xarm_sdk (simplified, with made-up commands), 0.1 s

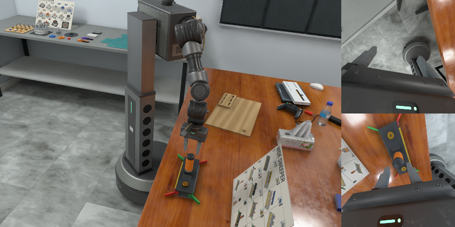R -227 -689 181, 0 0 -100, -58 82 0, 46. L 401 476 314, 0 0 -100, 0 -100 0, 110. Base. Camera -898 -1430 975, 50 69 -53, 83 -55 7
right.set_servo_cartesian([-227.2, -688.6, 180.8, 180.0, -0.1, -144.6])
right.set_gripper_position(354)
left.set_servo_cartesian([400.9, 475.8, 314.1, -180.0, 0.0, 0.0])
left.set_gripper_position(850)
base.move(0.0, 0.0, 0.0)

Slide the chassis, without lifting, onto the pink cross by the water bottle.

right.set_servo_cartesian([-226.5, -688.3, 181.6, 179.9, -0.1, -144.6])
left.set_servo_cartesian([401.1, 476.3, 313.7, -180.0, 0.0, 0.0])
base.move(0.0, 0.0, 0.4)
